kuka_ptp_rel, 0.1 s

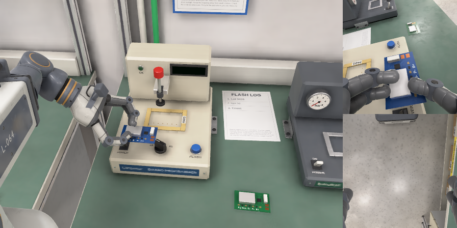R joints -18 114 240 0 -114 -72, 622 17 422, 0 0 -100, 0 100 0, 126, tips 0 -75 146, 12 74 147, -12 74 147. L joints 100 76 14 51 -89 -34, 174 583 137, 79 -1 -61, -18 -96 -22, 15, tips 0 18 130, 12 -9 128, -12 -19 131. Torso joints 684. Camera 331 47 696, -9 73 -68, 99 11 -3

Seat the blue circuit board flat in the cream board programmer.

L: PTP_REL {A1 0.51, A2 0.46, A3 18.6, A4 -0.12, A5 -0.67, A6 0.03}
L: GRIP(0.5)
